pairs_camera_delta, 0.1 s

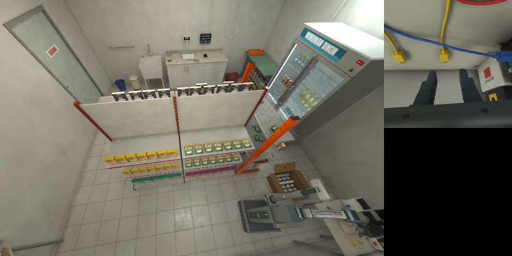R 1801 1138 1358, 24 95 21, 94 -28 21, 34. Base. Camera 1804, 2 -57 -82

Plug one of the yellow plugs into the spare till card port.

position x=-1 y=+13 z=+4 rotation rx=-0.4 ry=+0.2 rz=+0.3 | base forward=+0 left=+0 turn_left=+0.0
